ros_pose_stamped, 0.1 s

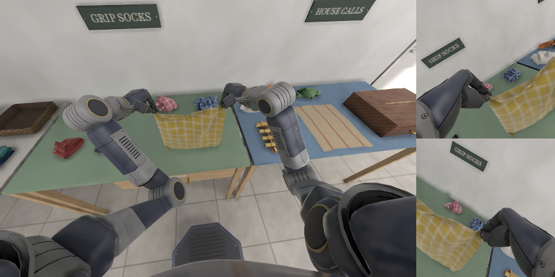R 542 -125 1138, 33 26 -91, 92 13 37, 0, tips 18 46 123, 22 54 127, 5 39 121, -12 47 121, -28 49 110. L 542 146 1139, 33 -26 -91, -92 13 -37, 0, tips 11 -46 123, 21 -48 125, 4 -53 127, -13 -47 122, -28 -49 109. Base. Camera 109 -10 1492, 61 -7 -79, -12 -99 0
right_pose: {position: {x: 0.5423, y: -0.1245, z: 1.1383}, orientation: {x: 0.626, y: 0.749, z: 0.209, w: 0.046}}
right_gripper: {position: 0.0000}
right_thumb: {thumb_x: 0.0184, thumb_y: 0.0461, thumb_z: 0.1233}
right_index: {index_x: 0.0216, index_y: 0.0543, index_z: 0.1268}
right_middle: {middle_x: 0.0054, middle_y: 0.0392, middle_z: 0.1213}
right_ring: {ring_x: -0.0121, ring_y: 0.0470, ring_z: 0.1215}
right_little: {little_x: -0.0276, little_y: 0.0492, little_z: 0.1095}
left_pose: {position: {x: 0.5420, y: 0.1456, z: 1.1386}, orientation: {x: -0.625, y: 0.750, z: -0.210, w: 0.048}}
left_gripper: {position: 0.0000}
left_thumb: {thumb_x: 0.0107, thumb_y: -0.0459, thumb_z: 0.1232}
left_index: {index_x: 0.0207, index_y: -0.0485, index_z: 0.1250}
left_middle: {middle_x: 0.0043, middle_y: -0.0531, middle_z: 0.1269}
left_ring: {ring_x: -0.0128, ring_y: -0.0469, ring_z: 0.1219}
left_little: {little_x: -0.0277, little_y: -0.0490, little_z: 0.1090}
base: {forward: 0.0000, left: 0.0000, turn_left: 0.000}

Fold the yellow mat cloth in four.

right_pose: {position: {x: 0.5423, y: -0.1246, z: 1.1384}, orientation: {x: 0.626, y: 0.750, z: 0.209, w: 0.046}}
right_thumb: {thumb_x: 0.0195, thumb_y: 0.0752, thumb_z: 0.1068}
right_index: {index_x: 0.0192, index_y: 0.0311, index_z: 0.1165}
right_middle: {middle_x: 0.0052, middle_y: 0.0385, middle_z: 0.1208}
left_pose: {position: {x: 0.5417, y: 0.1453, z: 1.1388}, orientation: {x: -0.625, y: 0.750, z: -0.210, w: 0.047}}
left_thumb: {thumb_x: 0.0188, thumb_y: -0.0752, thumb_z: 0.1076}
left_index: {index_x: 0.0190, index_y: -0.0299, index_z: 0.1161}
left_middle: {middle_x: 0.0049, middle_y: -0.0415, middle_z: 0.1207}
left_ring: {ring_x: -0.0127, ring_y: -0.0469, ring_z: 0.1219}
left_little: {little_x: -0.0279, little_y: -0.0489, little_z: 0.1087}
base: {forward: 0.0002, left: -0.0001, turn_left: 0.000}
